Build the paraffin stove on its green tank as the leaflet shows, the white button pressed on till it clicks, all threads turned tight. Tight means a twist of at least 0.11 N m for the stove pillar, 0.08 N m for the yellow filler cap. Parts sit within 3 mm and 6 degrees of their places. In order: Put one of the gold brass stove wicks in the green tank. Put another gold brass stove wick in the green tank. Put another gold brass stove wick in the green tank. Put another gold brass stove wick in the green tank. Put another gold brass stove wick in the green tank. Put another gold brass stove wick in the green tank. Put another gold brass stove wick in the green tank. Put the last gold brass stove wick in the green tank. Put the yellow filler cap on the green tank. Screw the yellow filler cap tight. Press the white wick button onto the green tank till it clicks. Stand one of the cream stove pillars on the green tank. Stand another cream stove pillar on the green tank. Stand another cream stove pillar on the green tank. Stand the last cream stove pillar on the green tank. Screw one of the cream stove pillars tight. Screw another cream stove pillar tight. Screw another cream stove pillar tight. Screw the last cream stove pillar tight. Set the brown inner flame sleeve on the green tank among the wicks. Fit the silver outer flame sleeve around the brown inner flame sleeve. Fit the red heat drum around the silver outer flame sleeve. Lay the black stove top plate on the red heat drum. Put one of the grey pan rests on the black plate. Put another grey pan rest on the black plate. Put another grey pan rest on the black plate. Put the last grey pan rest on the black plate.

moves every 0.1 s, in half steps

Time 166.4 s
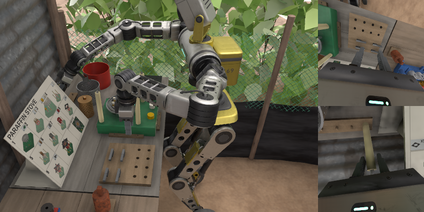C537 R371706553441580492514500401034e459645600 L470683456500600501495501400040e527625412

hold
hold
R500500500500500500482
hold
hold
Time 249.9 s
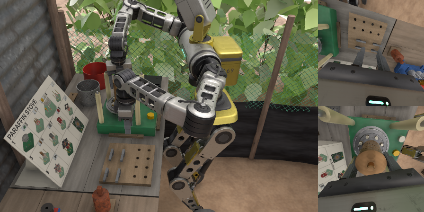C537 R453689538500600500597500522071e464621608 L469683456500600500494500400034e525634411

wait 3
R500500500
hold
hold
R500514500
R500528500
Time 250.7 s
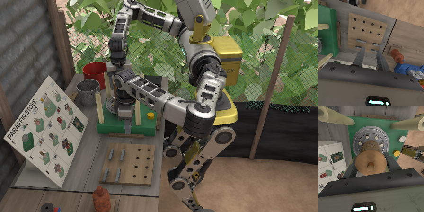C537 R453691538500600500597500522071e463622608 L469683456500600500494500400034e525634411

R500534500
R500530500
R500522500
R500516500
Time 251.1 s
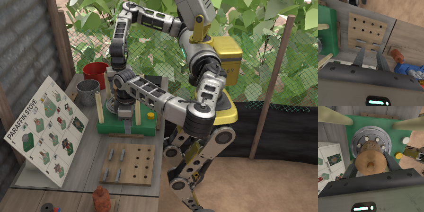C537 R453697538500600500597500522071e462625607 L469683456500600500494500400034e525634411

R500510500
hold
hold
R500502500500500500515
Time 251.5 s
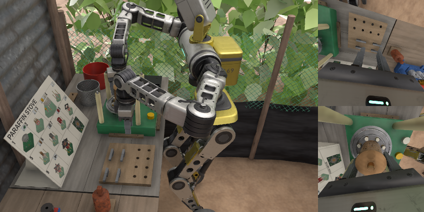C537 R453697538500600500597500522071e462625607 L469683456500600500494500400034e525634411

hold
hold
hold
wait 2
R500474500
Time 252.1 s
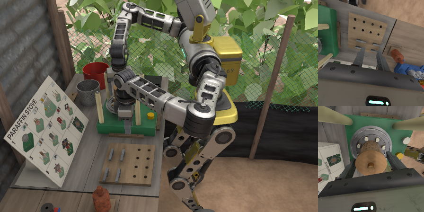C537 R453698538500600500597500522086e462626607 L469683456500600500494500400034e525634411

R497448501500500500497
R493422507
R487410518500502500492
R474414531500504500500
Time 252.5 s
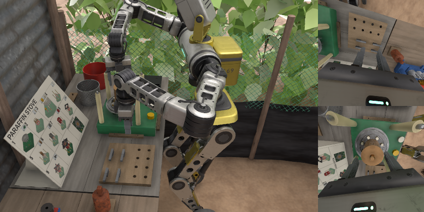C537 R452682539500600500598500522075e465619610 L469683456500600500494500400034e525634411

R460430546500506500487
R448454562500508500500
R440476576502510501487
R434496581502512501500e515508544
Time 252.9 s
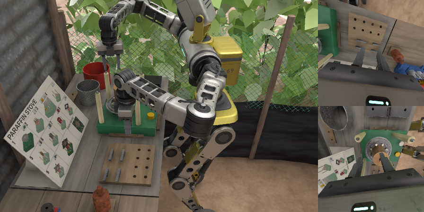C537 R443672550500600500598500517050e469617619 L469683456500600500494500400034e525634411

R431512582500512500487e514512542
R433526579500510500500
R437540576500510500491
R443556570502510501500
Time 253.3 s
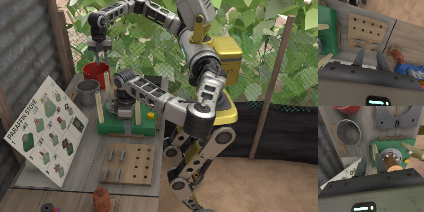C537 R427676570500600500600500508027e471621627 L469683456500600500494500400034e525634411

R448570562502508501494
R459584548500506500500
R471592536500506500500
R482592522
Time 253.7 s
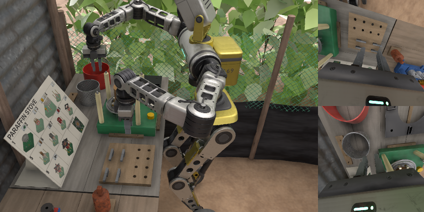C537 R419691580500600500600500503021e470630630 L469683456500600500494500400034e525634411

R490586513
R495568504
R499546502
R501522498
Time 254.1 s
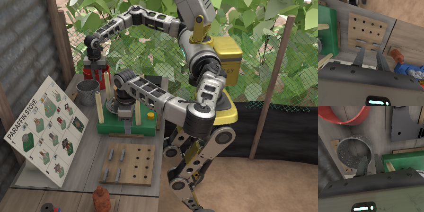C537 R417708582500600500600500502021e469637629 L469683456500600500494500400034e525634411

R501506498
hold
hold
hold
R502524501
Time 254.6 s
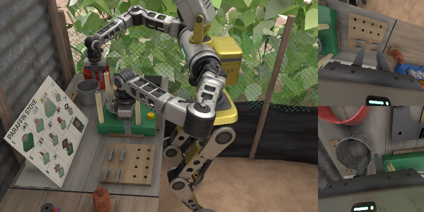C537 R417710582500600500600500502021e468637629 L469683456500600500494500400034e525634411

R502548501500502500500
R503556502
R502546501e495514492
R502526501
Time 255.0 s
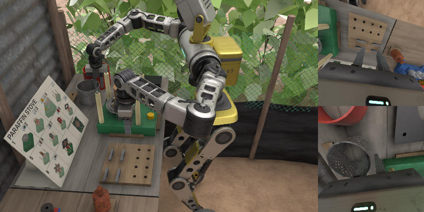C537 R417720583500600500600500501021e468641628 L469683456500600500494500400034e525634411

R500508500
hold
R499500502500500500479
hold
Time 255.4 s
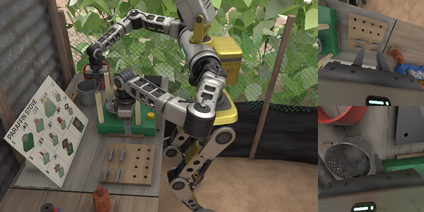C537 R417721583500600500600500501007e468641628 L469683456500600500494500400034e525634411

hold
hold
hold
hold
R501468498
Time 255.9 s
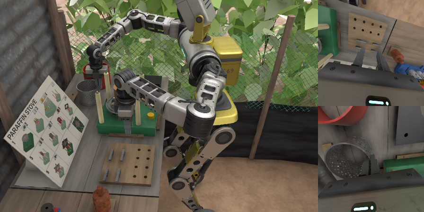C537 R417721583500600500600500501003e468641628 L469683456500600500494500400034e525634411

R501434498
R501406498
R505394496
R506388494
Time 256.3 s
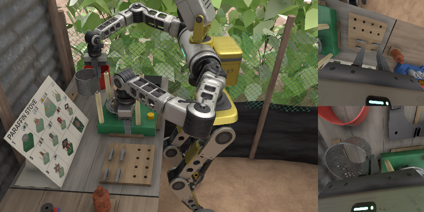C537 R418703582500600500600500501003e470634630 L469683456500600500494500400034e525634411

R510388492500498500500
R515390488
R519390484500498500500
R526394476500496500500e511450493
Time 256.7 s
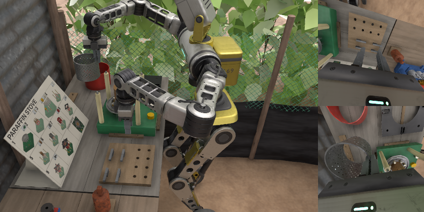C537 R421676579500600500600500503003e472624631 L469683456500600500494500400034e525634411

R534400472500494500500e512450491
R545408462500494500500e512456488
R557422453500494500500e511460486
R570444444500492500500
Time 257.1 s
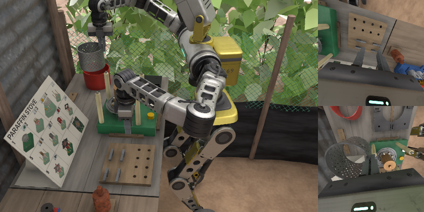C537 R430659572500600500600500507003e474614628 L469683456501600500494500400034e525634411

R579466436500490500500
R584488432500490500500
R585502430500490500500
R585512430498490499500
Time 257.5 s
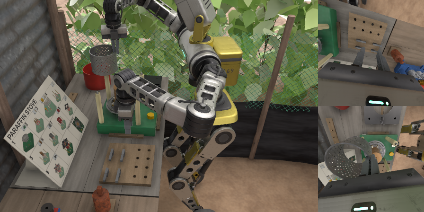C537 R450656555500600501599500515003e475609623 L469683456500600500494500400034e525634411

R582516431498490499500
R576520437498492499500
R567522445500492500500
R546524463
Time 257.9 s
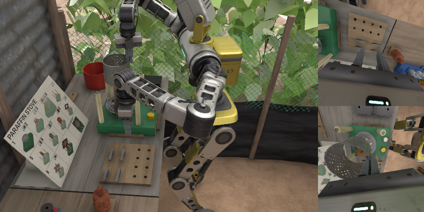C537 R466660542500600501598500522003e472606615 L469683456500600500494500400034e525634411

R524522480497496501500
R509514494
R501504498500500500500
hold
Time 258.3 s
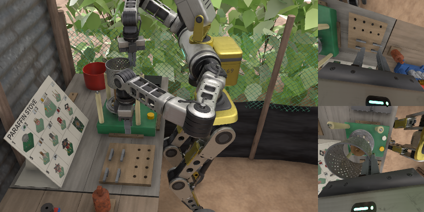C537 R468663541500600500597500522003e472607613 L469683456500600500494500400034e525634411

hold
hold
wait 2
R499518502
R499540502
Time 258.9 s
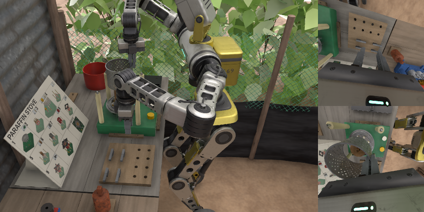C537 R468666541500600500597500522003e471607613 L469683456500600500494500400034e525634411

R499562502
R498574499
R500578500
R500574500
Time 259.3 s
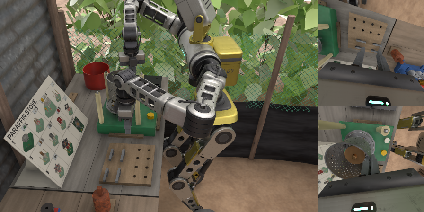C537 R468679541500600500597500522003e468613612 L469683456500600500494500400034e525634411

R500560500499502502500e491516492
R500542500e496502491
R500530500e499496490
R499524502e501494491
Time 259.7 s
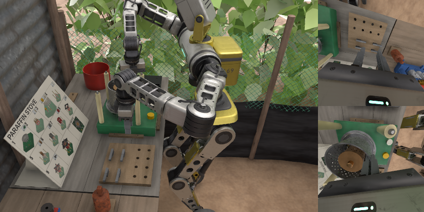C537 R468691541500600500598500522003e466615610 L469683456500600500494500400034e525634411

R499520502e502492492
R500514500e502492492
R501508498e501494494
hold
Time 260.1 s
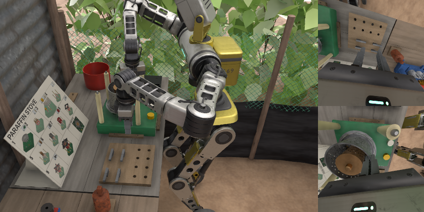C537 R468694541500600500598500522003e467614609 L469683456500600500494500400034e525634411

hold
R500500500500500500510
hold
hold
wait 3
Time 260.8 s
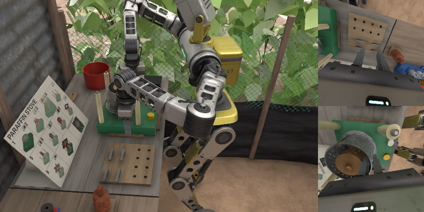C537 R468694541500600500598500522013e467614609 L469683456500600500494500400034e525634411

R500482500
R499464502500498500500
R491458511500492500500
R480460525501482498500
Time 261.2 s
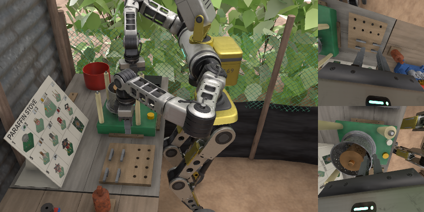C537 R467688542500600500597500524013e468612611 L469683456500600500494500400034e525634411

R460470546500468500500
R445482563500454500503
R438496574500446500500
R434504577500444500500
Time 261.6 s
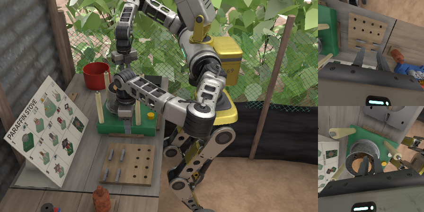C537 R456683554500600500585500553016e472615624 L469683456500600500494500400034e525634411

R434512577502442501500
R434518577502442501500
R434520577502442501500
R434522577500444500503
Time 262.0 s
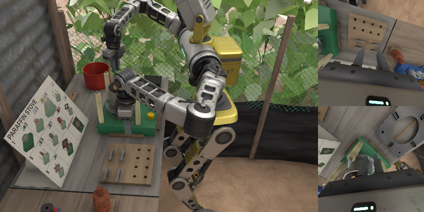C537 R444686569500600500560500580016e475623635 L469683456500600500494500400034e525634411

R435524575500444500500e514520527
R435526575502444501500
R433526574502444501500
R435530575500444500500
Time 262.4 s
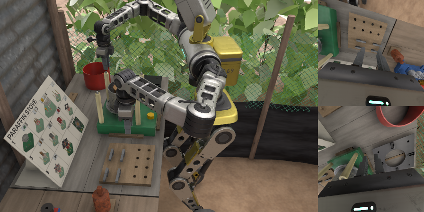C537 R428692588500600500518500598019e477628639 L469683456500600500494500400034e525634411

R436534573500444500500
R438538570501446503500
R446542561501452503500
R456544548500462500500
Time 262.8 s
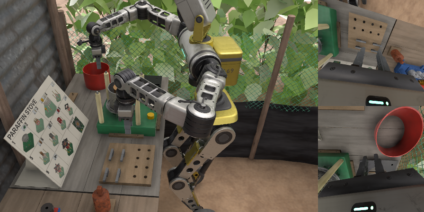C537 R416699602500600500483500599019e476634640 L469683456500600500494500400034e525634411

R472540530500476500500
R487532513501488503500
R498518503
hold
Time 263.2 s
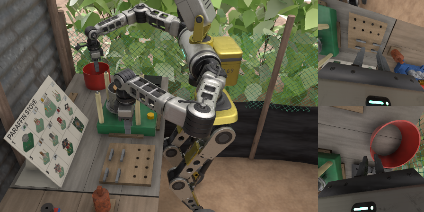C537 R411707607500600500468500595019e475637639 L469683456500600500494500400034e525634411

hold
hold
hold
R500520500
R503540499499502497500
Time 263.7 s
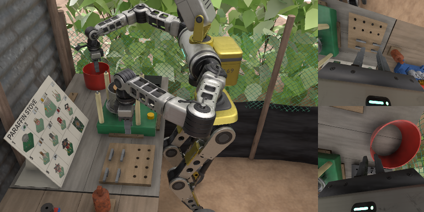C537 R412709607499600500468499595019e475638639 L469683456500600500494500400034e525634411

R504546500
R502538501
R502522501
hold
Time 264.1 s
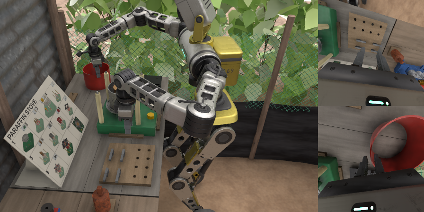C537 R412716607501600500469500595019e474641638 L469683456500600500494500400034e525634411

hold
R500500500500500500481
hold
R500500500
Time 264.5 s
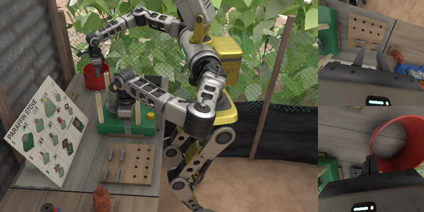C537 R412717607501600500469500595002e474641638 L469683456500600500494500400034e525634411

hold
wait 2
R500472500
R500440500e507470507
R500410496e509454505
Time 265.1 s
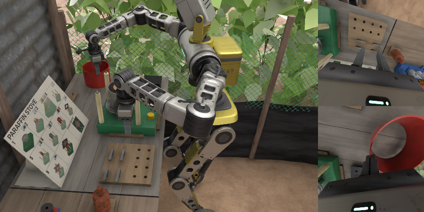C537 R412711608501600500469501595002e475639639 L469683456500600500494500400034e525633411

R506396490
R509392485
R512394477
R517398468
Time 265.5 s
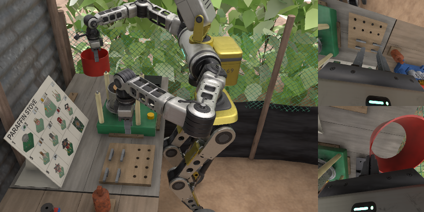C537 R414691605501600500469500595002e477629639 L469683456500600500494500400034e525634411

R520402460
R525406452
R530414443
R535422435
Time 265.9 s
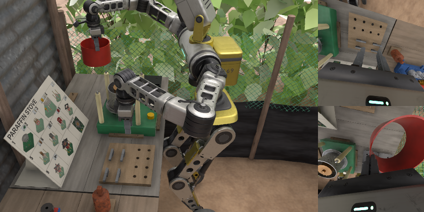C537 R419668594501600500469500595002e477621636 L469683456500600500494500400034e525634411

R539432428e498460473
R544442421e497462470
R545450415e494464464
R547460412e492468460
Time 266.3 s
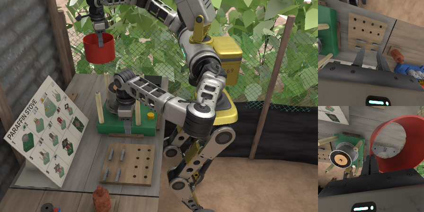C537 R427656579501600500469500595002e476613630 L469683456500600500494500400034e525634411

R548468410e491470457
R549476408499498502500e492472453
R550480407
R552484408
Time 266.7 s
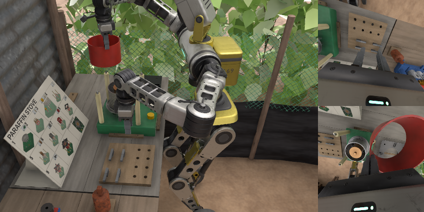C537 R439650557500600499468501595002e474607619 L469683456500600500494500400034e525634411

R550486407502500501500
R550490407
R550494407
R551504409
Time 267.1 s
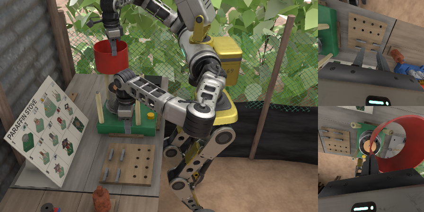C537 R450648536500600500468500595002e472603604 L469683456500600500494500400034e525634411

R549514413
R538528430
R526538450e497502458
R513540475
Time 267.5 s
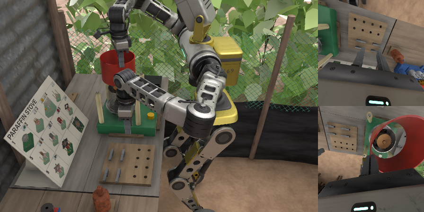C537 R458653521500600500468500595002e471602592 L469683456500600500494500400034e525634411

R505534491
R500520500
hold
hold
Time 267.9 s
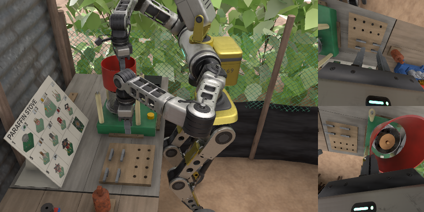C537 R459658519500600499468500595002e470604591 L469683456500600500494500400034e525634411

hold
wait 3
R503516499504500500500
R503538499
R503556499504500500500
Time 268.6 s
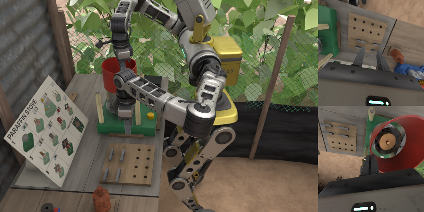C537 R459662519500600501468499595002e469605590 L469683456500600500494500400034e525634411

R500564500
R500572500
R500576500
R500568500
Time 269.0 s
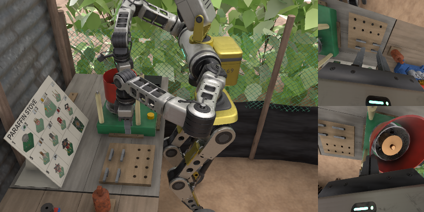C537 R459678519500600502468498595002e466611589 L469683456500600500494500400034e525634411

R501556503
R501538503
R500522500
R500516500
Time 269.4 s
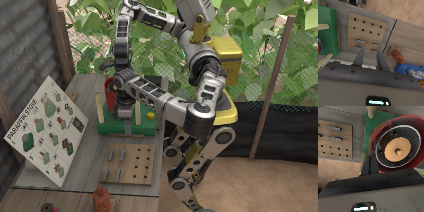C537 R459687520500600502468498595002e464615588 L469683456500600500494500400034e525634411

R500514500
hold
hold
R500500500500500500510
